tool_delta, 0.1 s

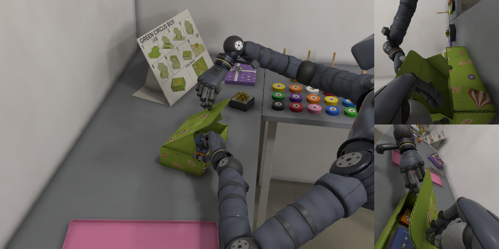R 78 797 1377, -21 97 -12, -54 -22 -81, 0, tips 15 41 125, 24 51 125, 6 56 125, -9 40 66, -21 39 60. L 44 864 1208, -69 47 55, -45 32 -84, 22, tips 18 -24 124, 24 -60 125, 7 -62 125, -10 -41 58, -22 -40 52. Base. Camera 962, 0 54 84, 100 -1 0

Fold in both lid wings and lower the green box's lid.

R501500502500500500500t500502500i500500500m500496500l500500500 L496522482498506499502t497497501i500496500m500496500r500500504l500501505 B500500500
